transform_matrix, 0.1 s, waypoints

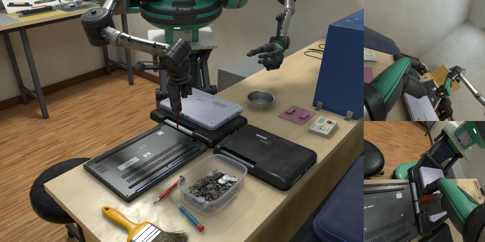R 490 -68 98, 11 8 -99, -99 2 -10, 9, tips 16 33 124, 24 59 126, 6 57 125, -10 43 56, -22 42 51. L 364 211 207, 37 -93 -2, -93 -36 -3, 42, tips 15 -18 124, 23 -75 126, 6 -75 125, -10 -40 66, -21 -39 60. Base. Camera 1373 -137 584, -85 8 -51, 11 99 -2
right matrix: -0.012 -0.994 0.106 0.490 -0.997 0.020 0.076 -0.068 -0.077 -0.104 -0.992 0.098; gripper: 0.009; thumb: 0.016 0.033 0.124; index: 0.024 0.059 0.126; middle: 0.006 0.057 0.125; ring: -0.010 0.043 0.056; little: -0.022 0.042 0.051
left matrix: -0.022 -0.931 0.366 0.364 -0.031 -0.365 -0.931 0.211 0.999 -0.031 -0.021 0.207; gripper: 0.042; thumb: 0.015 -0.018 0.124; index: 0.023 -0.075 0.126; middle: 0.006 -0.075 0.125; ring: -0.010 -0.040 0.066; little: -0.021 -0.039 0.060
base: 0.000 0.000 0.000

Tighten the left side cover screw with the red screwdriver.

right matrix: 0.131 -0.987 0.095 0.490 -0.989 -0.124 0.077 -0.069 -0.064 -0.104 -0.993 0.099; gripper: 0.001; thumb: 0.018 0.050 0.118; index: 0.022 0.049 0.122; middle: 0.006 0.052 0.123; ring: -0.010 0.044 0.056; little: -0.021 0.042 0.050
left matrix: -0.022 -0.931 0.365 0.363 -0.031 -0.364 -0.931 0.211 0.999 -0.032 -0.021 0.206; thumb: 0.015 -0.018 0.125; ring: -0.010 -0.041 0.066
base: 0.000 0.000 0.001
